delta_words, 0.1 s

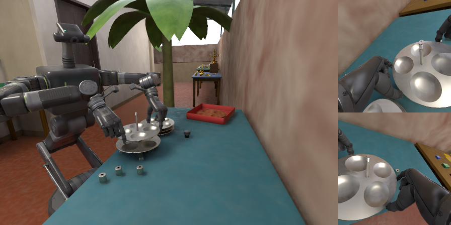R -215 310 675, 15 98 14, 68 0 -73, 51, tips 11 2 124, 14 92 125, 6 43 73, -10 40 65, -21 39 58. L -81 311 801, -16 98 -13, -68 -1 73, 51, tips 12 -2 124, 13 -92 125, 6 -44 73, -10 -40 65, -21 -40 58. Base. Camera 407, -1 30 96, 100 3 0

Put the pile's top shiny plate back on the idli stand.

R right 1 down 19 away 2 tipaway 0 close 3t504502500i501498500m500500500r500500500l500500501 L left 2 down 18 near 1 tipaway 0 close 2t502499500i502502501m500500500r500500499l500500500 B500500500
